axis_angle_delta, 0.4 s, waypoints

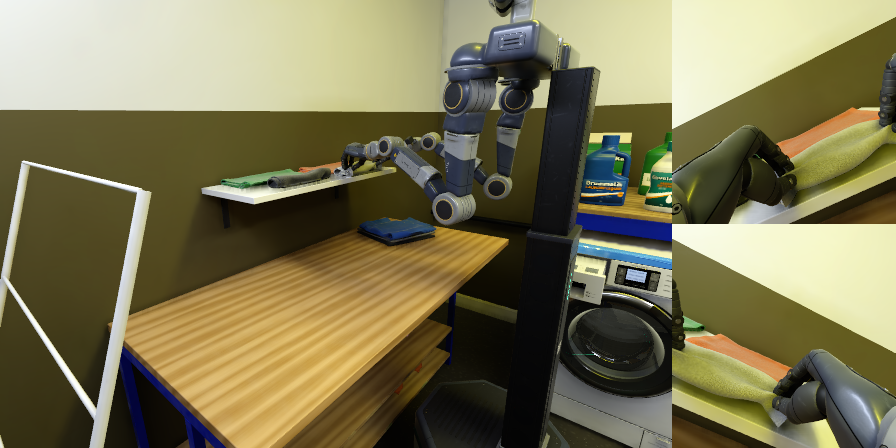R 576 -95 1189, 62 23 -75, 78 -5 62, 0, tips 16 37 125, 21 52 126, 4 51 126, -12 47 122, -28 49 110. L 571 84 1189, 62 -23 -75, -78 -5 -63, 3, tips 17 -34 124, 21 -52 126, 3 -53 127, -13 -48 122, -27 -49 110. Base. Camera -291 1158 1354, 64 -72 -28, -75 -66 -3

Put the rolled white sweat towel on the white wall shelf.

right position: -0.3 -0.1 -0.4; rotation: 0.02 -0.97 -0.25 1.2; thumb: 0.3 3.1 -1.4; index: -0.3 -1.9 -0.9; middle: 0.0 -0.9 -0.5; ring: 0.0 0.0 0.0; little: 0.0 0.1 0.0
left position: -0.4 0.2 -0.5; rotation: 0.08 -0.88 0.47 1.1; gripper: 0.1; thumb: 0.2 -2.9 -1.2; index: -0.2 2.1 -0.9; middle: 0.2 1.1 -0.6; ring: 0.0 0.1 0.0; little: 0.0 0.0 0.0
base: 0.0 0.0 0.0
